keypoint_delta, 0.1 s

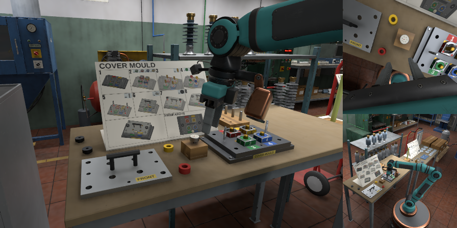R 108 199 538, -12 99 10, 55 -2 84, 45. Base. Camera 315, 0 30 95, 100 -1 0

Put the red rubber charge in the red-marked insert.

R444532482525501479511503487 B500500500
